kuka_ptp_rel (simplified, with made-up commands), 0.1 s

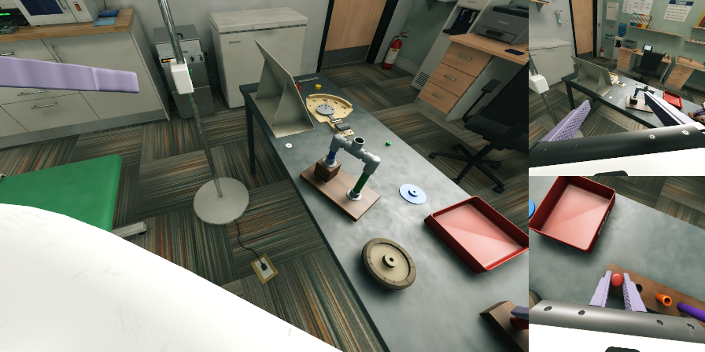R joints 84 89 -110 121 -128 61 77, 393 -460 62, 32 -20 -93, -53 -85 0, 27. L joints 8 47 73 142 -76 107 27, 319 356 432, 85 -36 -39, -26 -92 28, 128. Torso joints 384. Base. Camera 140 31 568, 59 26 -77, 40 -92 0

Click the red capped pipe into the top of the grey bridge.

R: PTP_REL {A1 0.92, A2 0.61, A3 1.47, A4 0.89, A5 1.63, A6 1.92, A7 -1.10}
R: GRIP(0.0)
L: PTP_REL {A1 -0.01, A2 0.01, A3 -0.08, A4 -0.01, A5 -0.06, A6 -0.04, A7 -0.01}
